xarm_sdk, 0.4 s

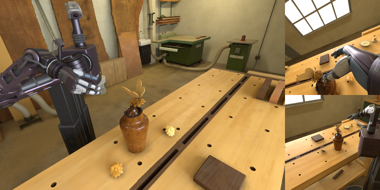R 238 -409 403, 77 42 -48, 38 -91 -18, 65, tips 13 3 106, 20 80 106, 5 81 105, -9 34 55, -18 33 49. Camera 413 -886 607, -3 88 -47, 100 1 -4
arm.set_servo_cartesian([238.3, -409.0, 403.0, -159.2, -59.1, 4.4])
arm.set_gripper_position(685)
arm.move_thumb(12.7, 2.8, 105.5)
arm.move_index(19.7, 79.7, 105.8)
arm.move_middle(5.1, 81.0, 105.3)
arm.move_ring(-8.5, 33.6, 54.8)
arm.move_little(-17.6, 33.0, 49.3)

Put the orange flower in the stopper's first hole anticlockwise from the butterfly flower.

arm.set_servo_cartesian([245.1, -434.1, 312.4, -166.1, -51.7, 25.0])
arm.set_gripper_position(767)
arm.move_thumb(12.7, -3.2, 104.5)
arm.move_index(19.7, 82.6, 105.4)
arm.move_middle(5.2, 82.0, 105.3)
arm.move_ring(-8.6, 33.1, 55.4)
arm.move_little(-17.2, 33.0, 50.1)
